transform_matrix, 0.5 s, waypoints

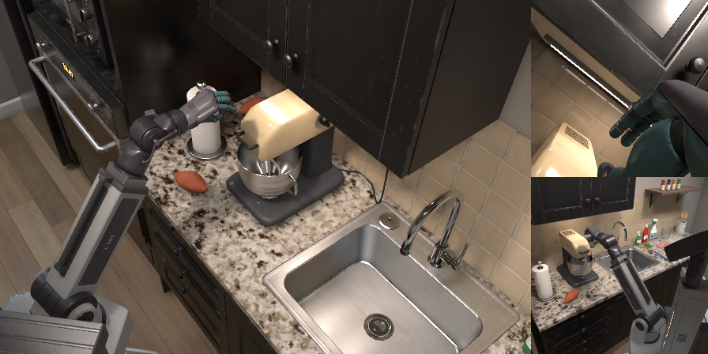R 488 -346 1342, 54 -54 -65, 45 -47 76, 28, tips 15 26 122, 21 69 123, 4 69 123, -12 70 120, -28 72 108. Camera -648 -612 2321, 68 9 -73, 14 -99 0
matrix: 0.713 0.449 0.539 0.488 0.702 -0.466 -0.539 -0.346 0.009 0.762 -0.647 1.342; gripper: 0.028; thumb: 0.015 0.026 0.122; index: 0.021 0.069 0.123; middle: 0.004 0.069 0.123; ring: -0.012 0.070 0.120; little: -0.028 0.072 0.108

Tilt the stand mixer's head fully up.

matrix: 0.713 0.450 0.539 0.488 0.702 -0.466 -0.539 -0.346 0.009 0.762 -0.647 1.215; gripper: 0.027; little: -0.028 0.072 0.107
